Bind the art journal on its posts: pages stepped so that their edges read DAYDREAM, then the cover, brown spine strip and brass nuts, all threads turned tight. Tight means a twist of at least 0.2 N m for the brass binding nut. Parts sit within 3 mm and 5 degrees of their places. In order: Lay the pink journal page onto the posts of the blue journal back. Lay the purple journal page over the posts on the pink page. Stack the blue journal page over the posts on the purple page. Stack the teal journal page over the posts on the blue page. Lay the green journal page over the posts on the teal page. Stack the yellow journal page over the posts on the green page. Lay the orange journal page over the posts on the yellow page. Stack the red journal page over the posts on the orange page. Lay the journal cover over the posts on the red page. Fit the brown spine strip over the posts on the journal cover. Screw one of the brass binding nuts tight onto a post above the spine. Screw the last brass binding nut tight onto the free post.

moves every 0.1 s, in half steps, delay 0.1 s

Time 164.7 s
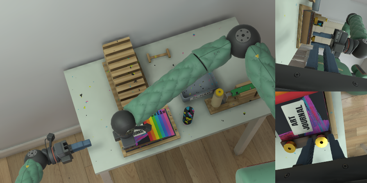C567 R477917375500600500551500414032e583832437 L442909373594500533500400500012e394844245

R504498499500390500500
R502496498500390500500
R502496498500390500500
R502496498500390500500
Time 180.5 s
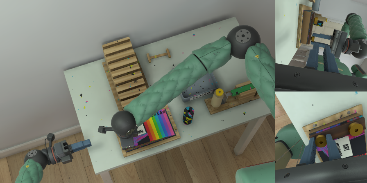C567 R477917375500600500480500598023e583833437 L442909373594500533500400500012e394844245

R502496500500508500500e494498497
R502498500500546500500
R502498498500588500500
R502498498500606502500
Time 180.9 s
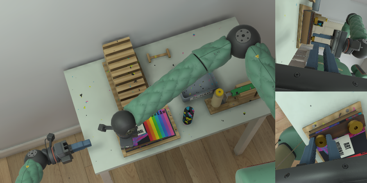C567 R477917375500600500505500600023e583832437 L442909373594500533500400500012e394845245

R502498498500610502500
R502498500500612500500
R502498498500612500500
R502498498500610500500
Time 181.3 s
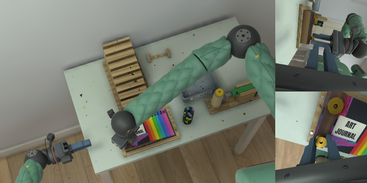C567 R477917375500600500577500564023e583832437 L442909373594500533500400500012e394845245

R502498498500610500500
R502498498500610500500
R502498500500612500500
R502498500500612500500e492504497
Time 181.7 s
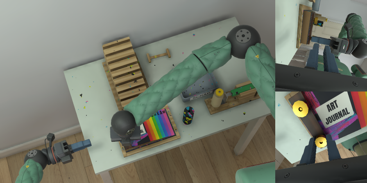C567 R477917375500600500599500486023e583833437 L442909373594500533500400500012e394845245

R502498500500610500500
R502498498500610500500
R502498498502612500500
R502498500500610500500
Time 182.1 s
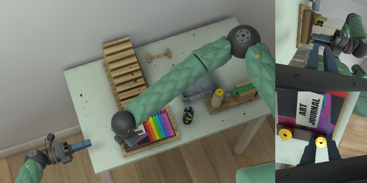C567 R477917375500600500556500417023e583832437 L442909373594500533500400500012e394844246

R502498500500612500500e494500497
R502498500502610500500
R502498500502610500500
R502498500500614500500
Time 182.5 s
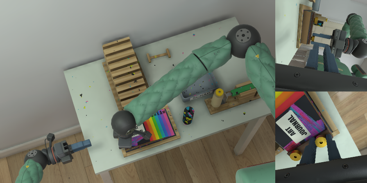C567 R477917375500600500476500403023e583832437 L442909373594500533500400500012e394844245

R502498500500610500500
R502498500500610500500
R502498500500610500500
R502498500500608500500
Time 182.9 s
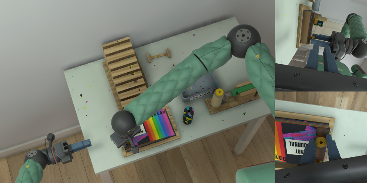C567 R477917375500600500412500453023e583832437 L442909373594500533500400500012e394844245

R502498500500610500500
R502498500500612500500
R504498501500602500500e489502494
R504498501500564500500
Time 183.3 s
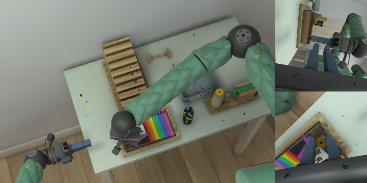C567 R477917375500600500405500533023e583831437 L442909373594500533500400500012e394844245

R502498500500524500500
hold
hold
R502498500500500500510
hold
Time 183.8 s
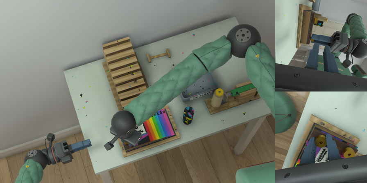C567 R477917375500600500414500551023e583831437 L442909373594500533500400500012e394844245

hold
hold
hold
hold
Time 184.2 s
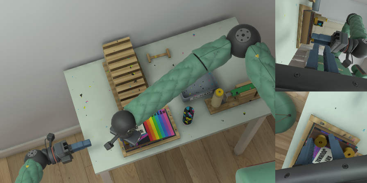C567 R477917376500600500414500551033e583831437 L442909373594500533500400500012e394844245

R505496497500474500500
R502496498500430500500
R502498498500398500500
R502498498500392500500
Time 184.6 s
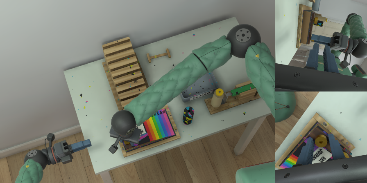C567 R477917375500600500400500508033e583832437 L442909373594500533500400500012e394844245

R502498498500390500500
R502496498500388502500
R502496498500388502500e494500497
R502496498502390500500
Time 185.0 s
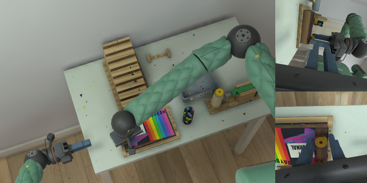C567 R477917375500600500428500431033e583831437 L442909373594500533500400500012e394844245

R502496498502392500500
R502498500500390500500
R504498501500388500500
R502496498500390500500
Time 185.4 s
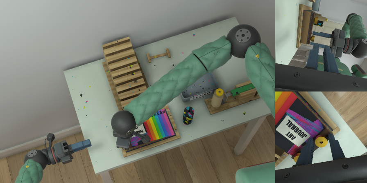C567 R477917375500600500502500400033e583832437 L442909373594500533500400500012e394844245

R502496498500390500500
R502498498500388500500
R502498498500392500500
R502496498500388500500
